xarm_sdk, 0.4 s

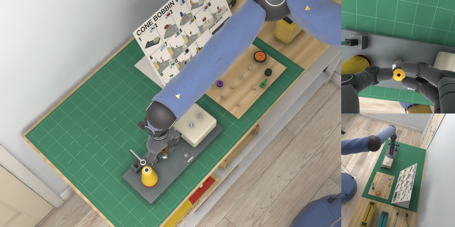R 866 26 921, 0 -1 -100, -35 -94 1, 14, tips 0 -20 159, 15 15 160, -15 17 160. Base. Camera 603 506 2366, 18 -39 -90, -95 -30 -6
arm.set_servo_cartesian([865.8, 25.6, 921.5, 179.6, -0.3, -20.2])
arm.set_gripper_position(79)
arm.move_thumb(0.0, -20.3, 158.6)
arm.move_index(15.2, 15.3, 160.0)
arm.move_middle(-15.2, 17.3, 160.0)
base.move(0.0, 0.0, 0.0)

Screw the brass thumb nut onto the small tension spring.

arm.set_servo_cartesian([865.7, 25.7, 917.1, 179.6, -0.3, -20.2])
arm.set_gripper_position(2)
arm.move_thumb(0.0, -12.8, 155.0)
arm.move_index(15.2, 10.8, 158.1)
arm.move_middle(-15.2, 9.0, 155.6)
